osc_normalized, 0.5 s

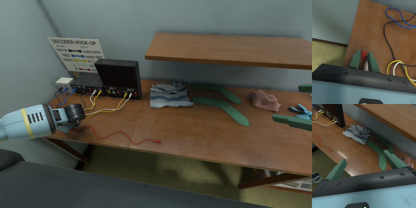R 407 -308 365, 69 40 -60, 68 -65 34, 110. L 409 561 36, 1 70 -71, 100 -1 0, 23. Base. Head 9 47. Camera 167 12 563, 68 10 -73, 15 -99 0

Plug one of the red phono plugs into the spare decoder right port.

[0.000, 0.000, 0.000, 0.000, 0.000, 0.000, -1.00, 0.011, 0.019, -0.067, 0.000, 0.000, 0.015, 0.59, 0.000, 0.000, 0.000, 0.000, 0.000]
